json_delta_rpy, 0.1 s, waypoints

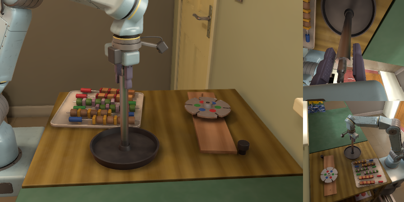R 497 -202 209, 0 0 -100, 48 -88 0, 35. Base. Camera 472 -958 510, 10 90 -42, 99 -11 2

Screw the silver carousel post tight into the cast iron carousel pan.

{"arm": {"position": {"x": 1.5, "y": 4.8, "z": 0.0}, "rotation": {"roll": 0.0, "pitch": 0.0, "yaw": 17.0}, "grip": 0.23}, "base": {"forward": 0.0, "left": -0.4, "turn_left": 0.0}}
